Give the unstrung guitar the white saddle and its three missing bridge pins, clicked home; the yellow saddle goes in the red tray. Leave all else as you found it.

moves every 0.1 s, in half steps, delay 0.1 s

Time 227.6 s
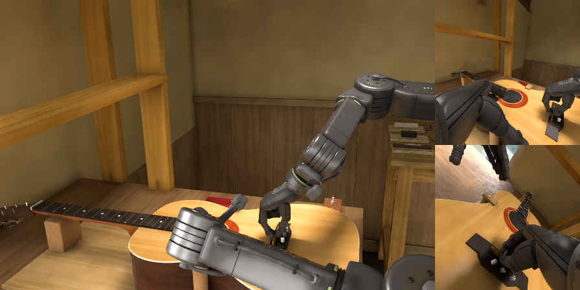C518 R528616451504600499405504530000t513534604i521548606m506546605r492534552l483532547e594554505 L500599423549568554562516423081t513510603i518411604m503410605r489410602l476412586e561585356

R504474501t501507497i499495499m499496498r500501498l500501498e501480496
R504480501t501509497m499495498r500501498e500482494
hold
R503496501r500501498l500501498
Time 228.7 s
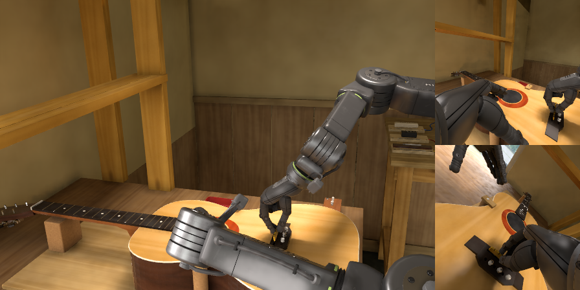C518 R528612451504600499405504530000t513534604i520546606m505546605r492536548l482535543e594550504 L500599423549568554562516423081t513510603i518411604m503410605r489410602l476412586e561585356

R505498503
hold
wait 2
R503486501
R503476501e503478495
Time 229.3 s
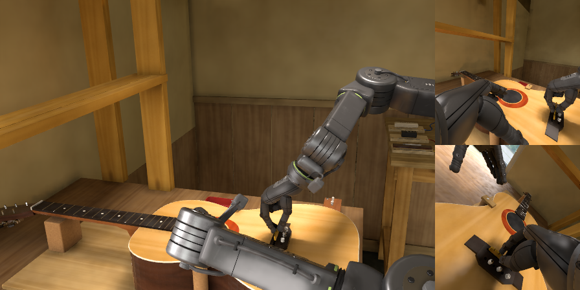C518 R529612451504600499405504530000t513534604i520546606m505546605r492536547l482535543e594550505 L500599423549568554562516423081t513510603i518411604m503410605r489410602l476412586e561585356

R504478501
hold
hold
R503498501
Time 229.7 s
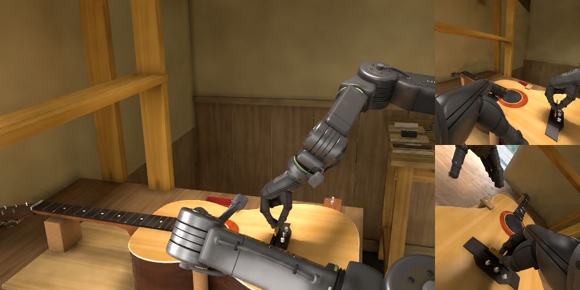C518 R529609451504600499405504530000t513534604i520546606m505546605r492536547l482535543e595547504 L500599423549568554562516423081t513510603i518411604m503410605r489410602l476412586e561585356

hold
R503498501 B501500500
B507500500
B518500500
B525500500
